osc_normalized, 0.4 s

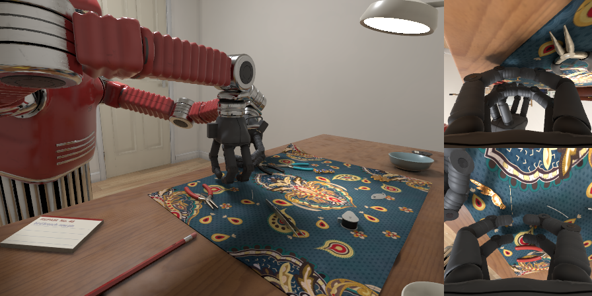R 612 -235 11, 0 0 -100, 40 -92 0, 15, tips 18 -15 131, 18 15 131, -18 15 131, -18 -15 131. L 646 -152 17, -16 -70 -69, 98 -21 0, 0, tips 18 8 128, 18 -4 127, -18 -5 129, -18 6 129. Camera 594 -757 222, 0 97 -25, 100 1 2

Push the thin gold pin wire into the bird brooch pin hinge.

[-0.023, -0.077, 0.010, 0.000, 0.001, 0.013, 0.76, 0.000, 0.000, 0.000, 0.000, 0.000, 0.000, 0.000, 0.000, 0.000, 0.000, 0.000, 0.000, 0.002, -0.028, 0.020, 0.000, 0.000, 0.000, 0.58, 0.000, 0.058, 0.018, 0.000, -0.079, 0.023, 0.000, -0.090, 0.023, 0.000, 0.082, 0.027]
